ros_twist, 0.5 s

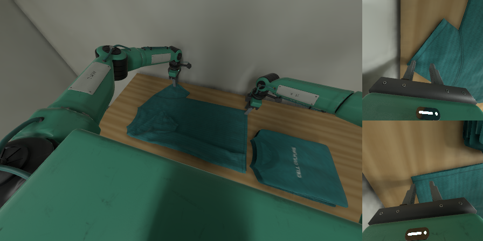R 680 -217 45, -1 0 -100, -100 0 1, 37. L 776 279 43, -1 -1 -100, -100 1 1, 38. Base. Head 18 57. Camera 124 22 633, 51 17 -84, 31 -95 0

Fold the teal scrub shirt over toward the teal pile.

right_twist: {linear: {x: 0.000, y: -0.006, z: -0.018}, angular: {x: 0.00, y: 0.00, z: 0.00}}
right_gripper: {position: 0.037}
left_twist: {linear: {x: 0.017, y: -0.013, z: -0.015}, angular: {x: 0.00, y: 0.00, z: 0.00}}
left_gripper: {position: 0.038}
cmd_vel: {linear: {x: 0.000, y: 0.000}, angular: {z: 0.000}}
head: {pan: 0.00, tilt: 0.00}
